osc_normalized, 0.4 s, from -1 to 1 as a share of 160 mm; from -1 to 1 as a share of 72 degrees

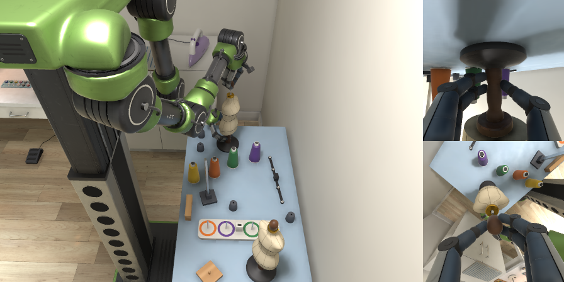R 330 380 1146, -14 0 -99, -62 -78 9, 15, tips 0 -16 144, 12 16 146, -12 14 145. L 324 381 830, 59 -67 -45, 78 62 11, 19, tips 0 19 145, 12 -19 146, -12 -15 146. Base. Camera 281 -705 1977, -2 68 -74, 100 3 0

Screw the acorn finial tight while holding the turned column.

[0.002, -0.003, -0.091, 0.000, 0.000, 0.000, 0.99, 0.000, 0.000, 0.000, 0.000, 0.000, 0.000, 0.000, 0.000, 0.000, 0.000, 0.000, 0.000, 0.000, 0.000, 0.000, 0.94, 0.000, 0.000, 0.000, 0.000, 0.000, 0.000, 0.000, 0.000, 0.000, 0.000, 0.000, 0.000]
